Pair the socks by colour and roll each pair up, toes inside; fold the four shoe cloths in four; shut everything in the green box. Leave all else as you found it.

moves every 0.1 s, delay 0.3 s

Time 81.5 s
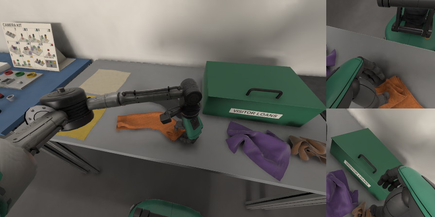C548 R613546298500600501498499600047t515516624i521578625m504578625r487578622l473580609e628524194 L518609314467587536441451564030t515474624i521430625m504428625r487429622l472427609e440557302 E512540

hold
Li500499500r500499500
hold
Lt500499500i500502500m500502500r500502500l500501500
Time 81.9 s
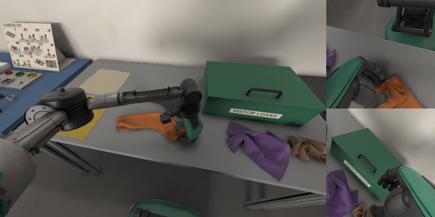C548 R613546298500600501498499600047t515516624i521578625m504578625r487578622l473580609e628524195 L518609314467587536441451564030t515475624i521430625m504429625r487430622l472428609e440557302 E512540

L499500500502500502500l500502500
L499501500503500503500t500497500i500504500m500504500r500503500l500503500
L499501500503501503500t500495499i500502499m500502499r500506500l500506500
L499500501504500503500t500499500i500501500m500501500r500503500l500503500
L499500501504500503500t500499500i500501500m500501500r500504500l500504500
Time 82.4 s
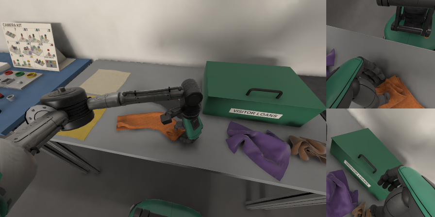C548 R613546298500600501498499600047t515516624i521578625m504578625r487578622l473580609e628524194 L517609314466586538442449563030t515476625i521431626m504431626r487430622l472428609e440557303 E512540

L499501501503500503500t500494499i500504500m500502500r500504500l500504500
L499501501503500503500t500497500i500502500m500503500r500502500l500502500
L500501500504500503500t500496500i500504500m500505500r500502500l500502500
L499501500504500503500t500499500i500501500m500501500r500502500l500503500
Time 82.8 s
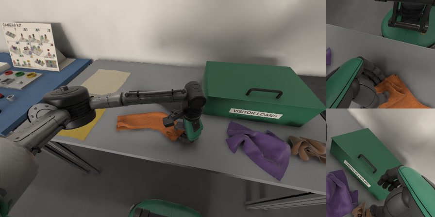C548 R613546298500600501498499600047t515516624i521578625m504578625r487578622l473580609e628524195 L517610315462582542444443561025t515473624i521433625m504433625r487435622l472433609e442556303 E512540

L499501501503500503500t500491498i500505499m500502499r500504500l500504500
Lt501484495i499509498m500504499r500504500l500504500
Lt501482494i499510497m500504499
Lm500504499r500502500l500502500
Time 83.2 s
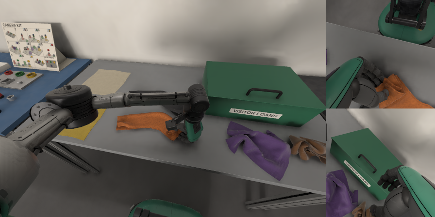C548 R613546298500600501498499600047t515516624i521578625m504578625r487578622l473580609e628524195 L517610315458578547447437557015t515467624i521437625m504438625r487439622l472438609e444555304 E512540

Lt499511503i501496501m500498501r500497500l500497500
Lt499514504i501496502r500496500
Lt499515504i501495502
Lt500505502i500499501
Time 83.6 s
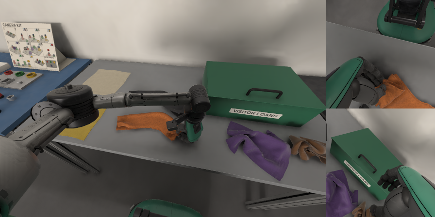C548 R613546298500600501498499600047t515516624i521578625m504578625r487578622l473580609e628524194 L516610315458578547447437557001t516457621i520442624m504441624r487442622l472440609e444555303 E512540

Lt500499500
hold
Lt500497499m499499501
Lt500501500i500498500m499496501r500498500l500497500
L499499501497500497500
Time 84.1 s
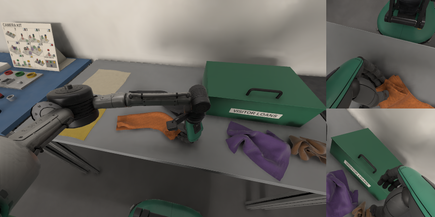C548 R613546298500600501498499600047t515516624i521578625m504578625r487578622l473580609e628524195 L516610315458578547447437557015t515469625i521438626m504439625r487438622l472437609e444555303 E512540

L498498502494500495500t500503500i500497500m500494501r500497500l500496500
L497499502493500494500t500503499i500497499m500494500r500497500l500497500
L497499502493500494500t500502500m500498500
L498499502494500494500t500504500i500496500m500498499r500496500l500496500
L498499502493500494500l500497500
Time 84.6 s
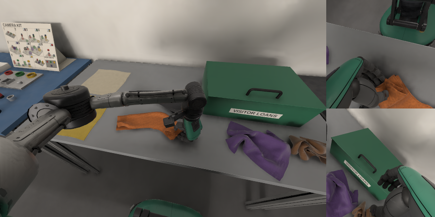C548 R613546298500600501498499600047t515516624i521578625m504578625r487578622l473580609e628524195 L516610315461582542444443560020t515471625i521436626m504434626r487435622l472433609e442556303 E512540

L498500502492500493500
L498502502491500492500t501500500m501500500l501500500
L498503502491500492500
L498502502491500492500i500501500m500501500r500501500
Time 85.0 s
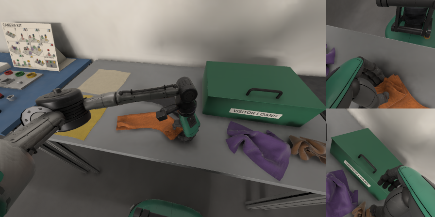C548 R613546298500600501498499600047t515516624i521578625m504578625r487578622l473580609e628524195 L516610316471590532439457566028t514475624i521432626m504431625r487431622l472429609e436558302 E512540

L498503502491500492500
L498503502492500493500
hold
L499502500499500499500
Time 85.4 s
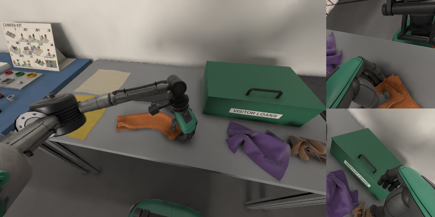C548 R613546298500600501498499600047t515516624i521578625m504578625r487578622l473580609e628524195 L515611316481596521435472571027t515474624i521433625m504432625r487431622l473430609e433560300 E512540

Li500499500
hold
hold
Lt500499500
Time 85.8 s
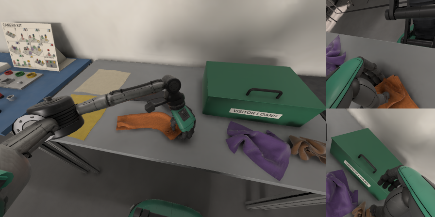C548 R613546298500600501498499600047t515516624i521578625m504578625r487578622l473580609e628524195 L515611317486598516434479572026t515474624i521433625m504432625r487432622l473430609e431561299 E512540

Li500498500
hold
Li500499500r500503500l500503500
L500501500501500501500t501493499i500503500m500501500r500506500l500506500
L499501501502500502500t501488497i500506499m500503499r500505500
L499502501502500503500t502482495i500509498m500504499
L499501500502500502500t501487496m500504499r500502500l500502500
L499501500502500502500t500507502i500496501m500499501r500499500l500499500
L499501501i500500502m500503501r500501500l500501500
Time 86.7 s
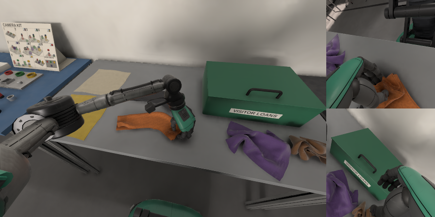C548 R613546298500600501498499600047t515516624i521578625m504578625r487578622l473580609e628524195 L515611317484597518434476572014t515465622i521438624m504435624r487437622l473435609e432561299 E512540

L498500502498500498500
L497499502494500495500i500504500m500505500r500504500l500504500
L497498503492500494500t500498500i500502499m500501500r500505500l500505500
L497498503492500493500t500492498i500504498m500501499r500505500l500505500
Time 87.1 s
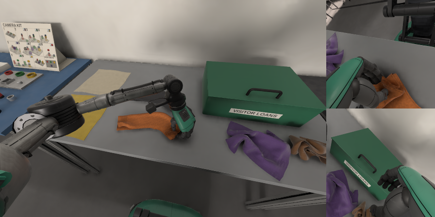C548 R613546298500600501498499600047t515516624i521578625m504578625r487578622l473580609e628524195 L514611318484597518434476572017t515470624i521438626m504438625r487438622l473436609e431561299 E512540

L498499502492500492500t500497500i500503500m500503500r500502500l500502500
L498498502491499492500t500497501m500505501r500501500l500501500
L498498502490500492500t500498501i500502501m500504501
L498499502490500492500t500495500i500505500m500506500r500505500l500504500
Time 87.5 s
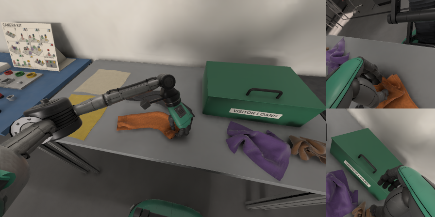C548 R613546298500600501498499600047t515516624i521578625m504578625r487578622l473580609e628524194 L514610318493599508433490573012t515467623i521441624m504439625r487443622l473441609e430562298 E512540

L498499502491500492500t500494500i500505500m500507499r500506500l500506500
L498499502492500493500t500493500i500506500m500507499r500506500l500506500
L499500501495500496500t500492499i500507499m500507499r500506499l500506500
Lt500497499i500508498m501507499
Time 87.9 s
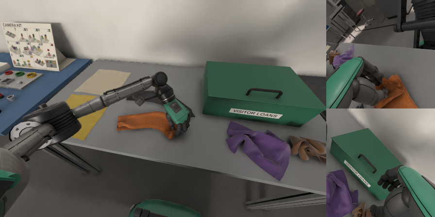C548 R613546298500600501498499600047t515516624i521578625m504578625r487578622l473580609e628524194 L513609318506600494433508573007t515467625i521444626m504444626r487445622l472443610e428564296 E512540

L500501499500500500500t500490497i499507498m501504498
Lt501482495i499509497m501506497
L500501500t502474491i498512495m501507496
Lt503473490i498514494
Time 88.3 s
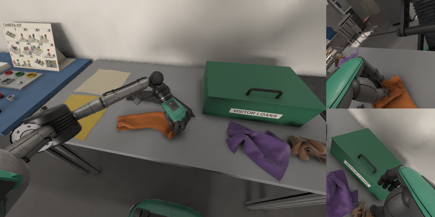C548 R613546298500600501498499600047t515516624i521578625m504578625r487578622l473580609e628524195 L513609319511599488433517573004t515467626i522448626m504449627r487452621l472450610e428566296 E512540

Lm500508495
hold
hold
L498497502496500496500t503474490
L496494504491500492500e499501499
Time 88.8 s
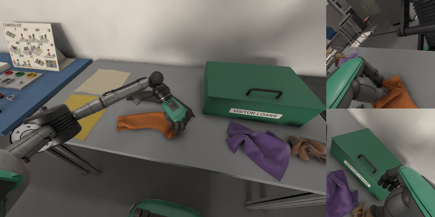C548 R613546298500600501498499600047t515516624i521578625m504578625r487578622l473580609e628524195 L513609319511599488433517573002t515465626i520448626m504448627r487452621l472451610e428566295 E512540

L495493506489500491500
L495494506490500491500
L494495506490500491500
L493496507489500491500
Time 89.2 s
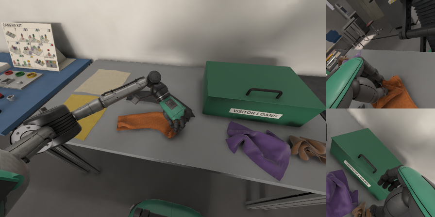C548 R613546298500600501498499600047t515516624i521578625m504578625r487578622l473580609e628524195 L513608319517597482435525571002t514464625i520447626m503448626r487453621l472451610e428566295 E512540

L493497508489500491500
L493499508490500491500
L493500508490500491500
L492502508489500491500
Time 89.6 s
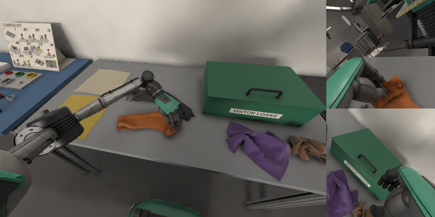C548 R613546298500600501498499600047t515516624i521578625m504578625r487578622l473580609e628524195 L510605322532588465440547565001t514464625i520447626m503448626r487453621l472451610e431568295 E512540

L493504507489500491500
L494505507491500492500
L496503504494500495500
hold
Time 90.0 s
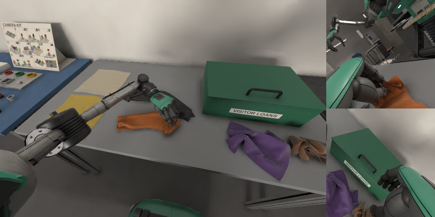C548 R613546298500600501498499600047t515516624i521578625m504578625r487578622l473580609e628524194 L508605325542578454447563557001t514464625i520447626m503448626r487453621l472451610e435570295 E512540

hold
hold
L500501501502500502500t503477491i500513495m502507496r500499501
L499502502504500503500t502485495i500507497m502504497r500497501l500497500
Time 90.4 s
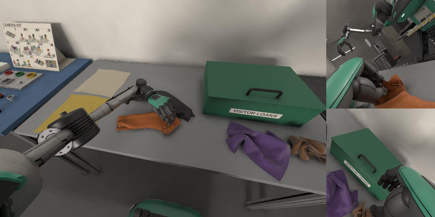C548 R613546298500600501498499600047t515516624i521578625m504578625r487578622l473580609e628524194 L506606326549569447453572551001t514464625i520447626m503448626r487453621l472451610e440571295 E512540

L498502502507500506500t501499498i501496499m501495498r500492500l499491500
L497500502510500509500t500498499i500499499m500498499l500493500
L497499503512500511500t500504499i500494499m500493499r500490500l500492500
L497499503514500512500t500502500i500496499m500496500r500495500e483489503
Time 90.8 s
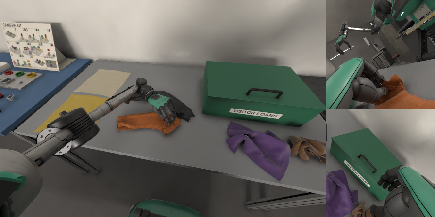C548 R613546298500600501498499600047t515516624i521578625m504578625r487578622l473580609e628524194 L506606327547572449451569553002t515463625i521447626m504447626r487451622l472450610e439570295 E512540

L497500504514500512500t500508500i500490499m500490500r500491500l500492500
L496500504514500512500t500503500i500496500m500497500r500497500l500496500
L496500504514500512500t500507500i500494500m500494500r500492500l501492500
L496499504514500512500t500503500i500498500m500498500r500496500l501495500
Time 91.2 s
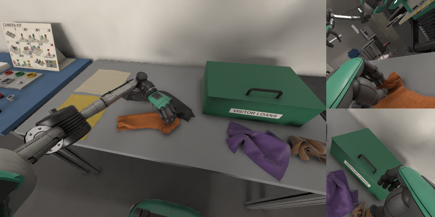C548 R613546298500600501498499600047t515516624i521578625m504578625r487578622l473580609e628524195 L504607329532588465441548565011t515466624i521440625m504440625r487441622l472440610e431566296 E512540

L496499504514500512500t500508500i500493500m500493500r500492500l500491500
L497500503514500513500t500503500i500498500m500498500r500497500l500497500
L499500502513500512500t500506500i500494500m500495500r500495500l500495500
L500500501513500512500i500495500
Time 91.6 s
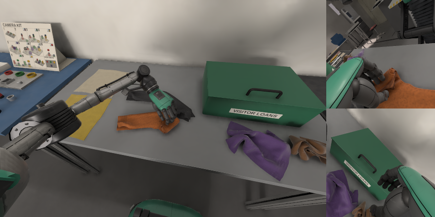C548 R613546298500600501498499600047t515516624i521578625m504578625r487578622l473580609e628524195 L502607331517597482435525571023t515472624i521434625m504434625r487434621l473432610e428563297 E512540

L500500499512500511500m500497500
L501498498511500509500t500502500i500497501m500498500r500498500l500498500
L501494498509500508500
L501488499507500507500t500501500m500498500r500498500l500498500e500489505
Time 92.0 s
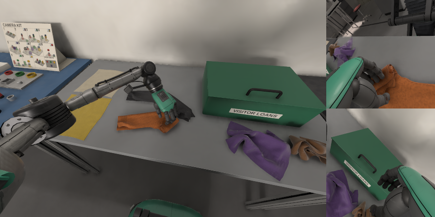C548 R613546298500600501498499600047t515516624i521578625m504578625r487578622l473580609e628524195 L501608332496600504432495573036t515478624i521427625m504428625r487428621l473426610e426559298 E512540

L502486498506500506500t500501500e501488505
L502484499507500505500t500502500
L502484498507500505500i500501499
L502485497506500506500t500502500i500500499m500499500r500498500l500498500
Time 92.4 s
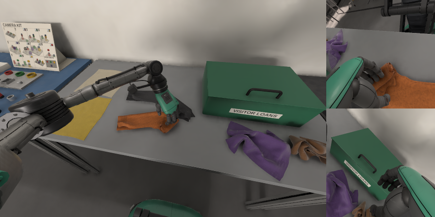C548 R613546298500600501498499600047t515516624i521578625m504578625r487578622l473580609e628524195 L501604332485598516434478572039t515479624i521424626m504425625r487426622l473424610e426554300 E512540

L507490492507500507500
L512496487508500507500t500502500i500498500m500498500r500497500l500497499
L514499484508501507500
L514500484508501508500t500503500i500497500m500498500r500497500l500497500
